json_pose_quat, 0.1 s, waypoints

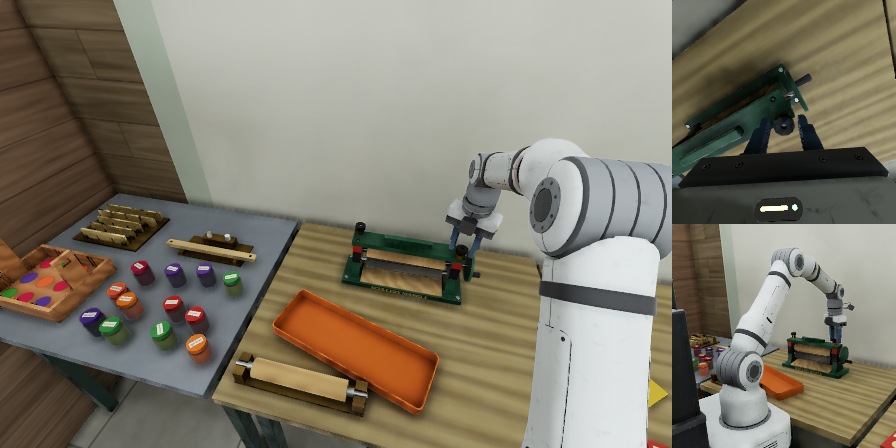R 657 150 181, 0 0 -100, -21 -98 0, 39. Camera 0 188 728, 69 34 -63, 44 -90 0
{"arm": {"position": [0.657, 0.150, 0.181], "rotation": [0.000, 0.994, -0.105, -0.001], "gripper": 0.039}}

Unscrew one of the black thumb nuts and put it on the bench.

{"arm": {"position": [0.657, 0.149, 0.182], "rotation": [0.001, 0.825, -0.565, -0.003]}}
